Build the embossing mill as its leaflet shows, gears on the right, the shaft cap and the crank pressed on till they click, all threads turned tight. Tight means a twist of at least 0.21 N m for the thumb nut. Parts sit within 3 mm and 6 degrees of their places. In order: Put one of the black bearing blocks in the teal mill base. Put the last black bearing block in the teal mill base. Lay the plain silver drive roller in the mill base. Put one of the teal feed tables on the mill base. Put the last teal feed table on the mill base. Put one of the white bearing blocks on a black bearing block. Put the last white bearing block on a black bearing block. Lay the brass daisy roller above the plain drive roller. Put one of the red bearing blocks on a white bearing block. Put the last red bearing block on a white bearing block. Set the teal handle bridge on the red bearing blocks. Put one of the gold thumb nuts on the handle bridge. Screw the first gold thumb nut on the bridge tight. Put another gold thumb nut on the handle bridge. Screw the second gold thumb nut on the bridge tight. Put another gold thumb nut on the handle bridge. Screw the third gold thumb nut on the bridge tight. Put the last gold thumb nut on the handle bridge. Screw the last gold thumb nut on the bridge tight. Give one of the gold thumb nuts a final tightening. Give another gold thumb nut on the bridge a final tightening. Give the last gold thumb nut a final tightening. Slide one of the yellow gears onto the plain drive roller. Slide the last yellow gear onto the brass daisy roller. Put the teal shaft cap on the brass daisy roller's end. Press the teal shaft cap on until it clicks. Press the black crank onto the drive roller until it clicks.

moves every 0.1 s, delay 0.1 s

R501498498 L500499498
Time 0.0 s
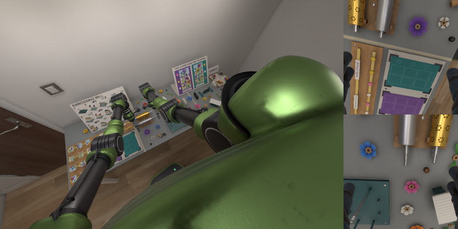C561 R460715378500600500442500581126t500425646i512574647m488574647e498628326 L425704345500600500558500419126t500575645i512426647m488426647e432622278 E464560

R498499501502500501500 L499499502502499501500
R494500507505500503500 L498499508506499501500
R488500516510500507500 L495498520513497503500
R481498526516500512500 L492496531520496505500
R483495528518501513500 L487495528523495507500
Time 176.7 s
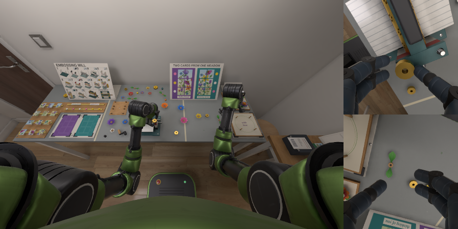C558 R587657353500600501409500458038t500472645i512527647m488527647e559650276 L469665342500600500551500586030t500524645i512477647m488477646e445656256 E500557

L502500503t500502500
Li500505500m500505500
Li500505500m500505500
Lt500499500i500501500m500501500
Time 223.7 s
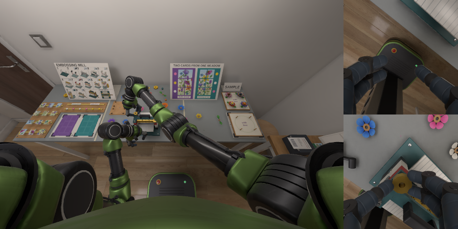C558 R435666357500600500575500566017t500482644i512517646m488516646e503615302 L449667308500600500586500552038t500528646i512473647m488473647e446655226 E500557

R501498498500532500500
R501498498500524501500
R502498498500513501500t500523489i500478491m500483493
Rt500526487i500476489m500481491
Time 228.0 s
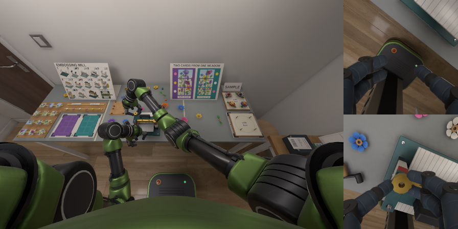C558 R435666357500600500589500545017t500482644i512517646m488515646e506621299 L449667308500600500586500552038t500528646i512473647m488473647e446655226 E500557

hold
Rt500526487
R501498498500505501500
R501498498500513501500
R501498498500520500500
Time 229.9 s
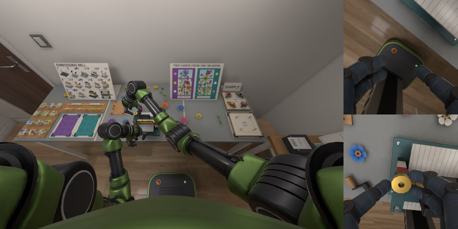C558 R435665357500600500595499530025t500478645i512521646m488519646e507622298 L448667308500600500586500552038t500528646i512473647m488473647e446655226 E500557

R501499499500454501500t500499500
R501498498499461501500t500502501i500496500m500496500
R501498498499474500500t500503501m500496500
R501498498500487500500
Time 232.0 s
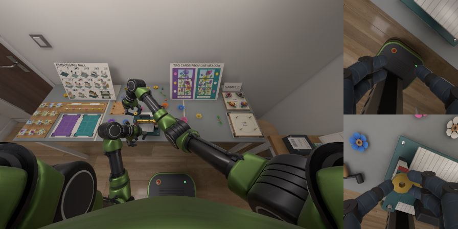C558 R435666357500600500589500545017t500483644i512517646m488516646e506621298 L449667308500600500586500552038t500528646i512473647m488473647e446655226 E500557

hold
R502498499500509500500
R502498498500517500500
R501498498500523500500
R501498498500524501500
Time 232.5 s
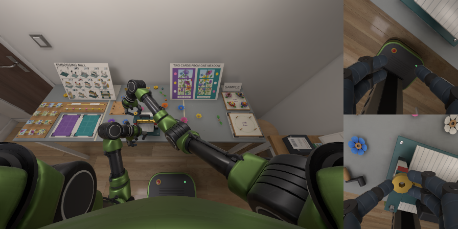C558 R435666357501600500595499532017t500483644i512517646m488515646e507624297 L449667308500600500586500552038t500528646i512473647m488473647e446655226 E500557

R501498498500518501500
hold
hold
hold
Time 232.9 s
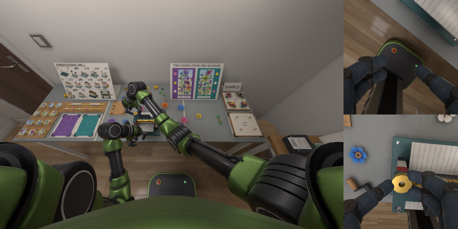C558 R435666357500600500599500517017t500483644i512517646m488515646e508626295 L449667308500600500586500552038t500528646i512473647m488473647e446655226 E500557

hold
R501498499t500521490i500481492m500484493
R501498500t500508497i500493498m500494498
Rt500499500i500501500m500501500
R501497500500499500500t500498500i500502500m500502500
R501498500500490500500t500498500i500503500m500503500
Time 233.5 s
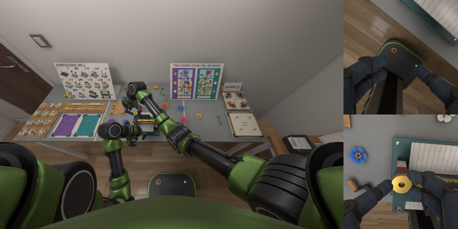C558 R435666357500600500599500517021t500480645i512519646m488517646e508626295 L449667308500600500586500552038t500528646i512473647m488473647e446655226 E500557

R501499499500479500500t500498500i500503500m500503500
R501499499500464500500
R502500499500454500500i500502500m500502500
R501499499500454500500t500499500i500502500m500503500
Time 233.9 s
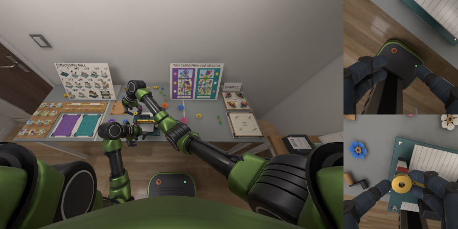C558 R435666357500600500588499548026t500478645i512521646m488520646e506620300 L448667308500600500586500552038t500528646i512473647m488473647e446655226 E500557

R501499498500461500500t500502501i500496500m500497501
R501498498499475500500t500503501
hold
Rt500505500i500495500m500495500
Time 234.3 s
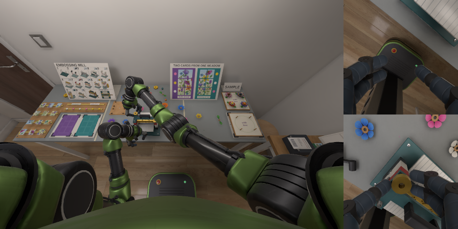C558 R435666357500600500566500575023t500479646i512519647m488519647e502612304 L449667308500600500586500552038t500528646i512473647m488473647e446655226 E500557

R501499499500499500500t500506498i500496499m500495498
Rt500518492i500487495m500486494
R501499499t500527486i500479491m500478490
Ri500480491
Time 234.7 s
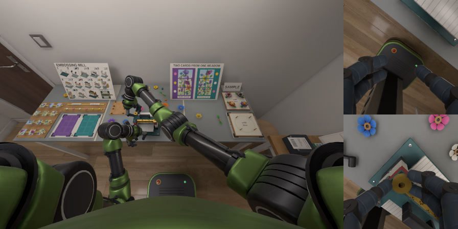C558 R435666357500600500565500576018t500482645i512517646m488517647e502612304 L449667308500600500586500552038t500528646i512473647m488473647e446655226 E500557

R502498499500502500500m500478491
R502498499500511500500t500525487i500480491
R502498499500522501500t500526487m500477490
R502498498500530501500
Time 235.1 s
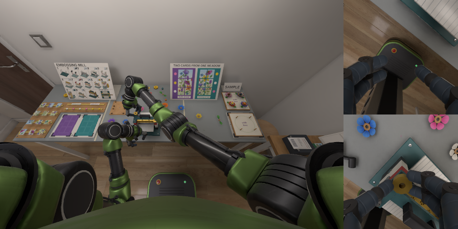C558 R435666357501600500569500572017t500483644i512516646m488517646e503614303 L449667308500600500586500552038t500528646i512473647m488473647e446655226 E500557

R502498498500532501500
R502498497500524500500
hold
hold
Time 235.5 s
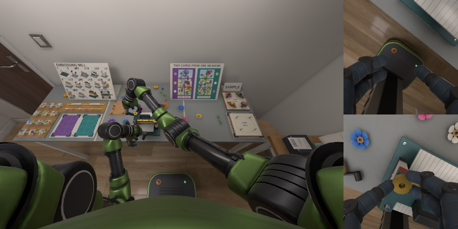C558 R435666357500600500588500547016t500483644i512515646m488516646e506621299 L449667308500600500586500552038t500528646i512473647m488473647e446655226 E500557

hold
hold
R502498497500509500500
R502498497500517500500
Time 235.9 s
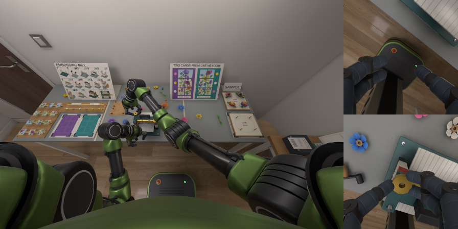C558 R435666357500600500590500544016t500483644i512515646m488516646e507621298 L449667308500600500586500552038t500528646i512473647m488473647e446655225 E500557

R502498497500524500500
R502498497500524501500
R502498497500518501500
hold
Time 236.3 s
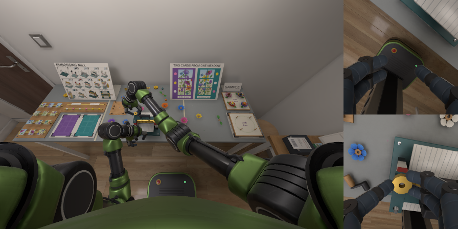C558 R435666357500600500598500521016t500483644i512515645m488516646e508625295 L449667308500600500586500552038t500528646i512473647m488473647e446655225 E500557

R502498496500505500500t500524488i500482493m500480491
hold
hold
hold
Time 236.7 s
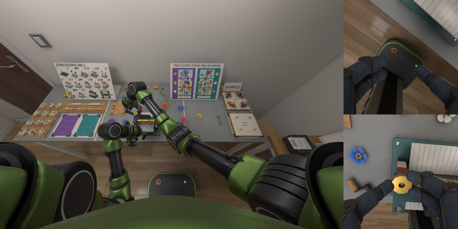C558 R435666357500600500599500517016t500483644i512515646m488515646e509626295 L449667308500600500586500552038t500528646i512473647m488473647e446655225 E500557

R501498498t500513495i500491496m500490496
R501498499t500501500i500499500m500499500
Rt500498500i500501500m500501500
R501498499500498500500t500497500i500503500m500502500
R501498499500490500500t500497500i500504500m500503500
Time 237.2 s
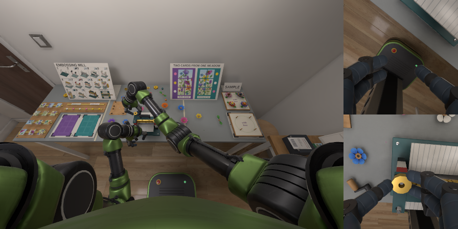C558 R435666357500600500599500517020t500480645i512517646m488517647e508626295 L449667308500600500586500552038t500528646i512473647m488473647e446655226 E500557

R501499499500478500500m500504500
R501499499500464500500t500498500i500503500
R501500499500455500500t500499500m500503500
R501499499500455500500t500499500i500502500m500503500
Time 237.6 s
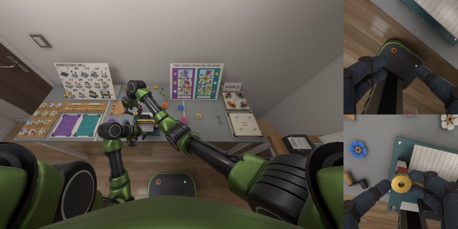C558 R435666357500600501588499548027t500477645i512521646m488521647e506620299 L448667308500600500586500552038t500528646i512473647m488473647e446655226 E500557

R501499498499461500500t500503500i500497500m500496500
R501498498499474500500i500496500m500495500
Rt500504500
Rt500504501i500496501m500495500
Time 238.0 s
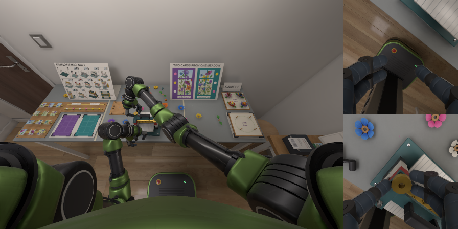C558 R435666357500600500566500575022t500480645i512519646m488519647e502612304 L449667308500600500586500552038t500528646i512473647m488473647e446655226 E500557

Ri500500501m500499500
Rt500505498i500496498m500495498
Rt500516492i500486494m500486494
Rt500525486i500478490m500478490
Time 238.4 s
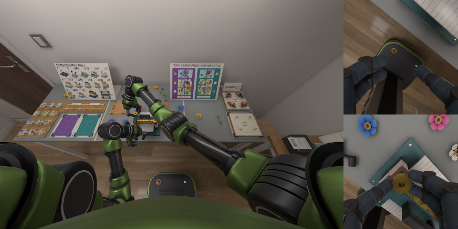C558 R435666357500600500565500576017t500483644i512517646m488516646e502612304 L449667308500600500586500552038t500528646i512473647m488473647e446655226 E500557

Rt500523488i500481492m500480492
Rt500524487i500480491m500479491
R502498499500502501500t500525487i500478491m500478491
R502498499500511501500i500478490m500478490
R502498499500522501500t500526486
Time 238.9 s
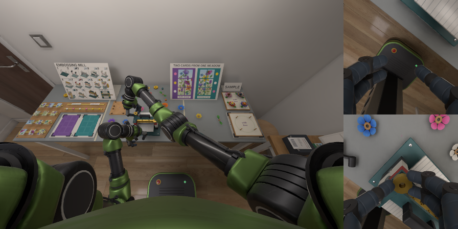C558 R435666357500600500567500574015t500483644i512516646m488516646e503613303 L449667308500600500586500552038t500528646i512473647m488473647e446655226 E500557

R502498499500531500500
R502498498500533500500
R502498498500525500500
hold
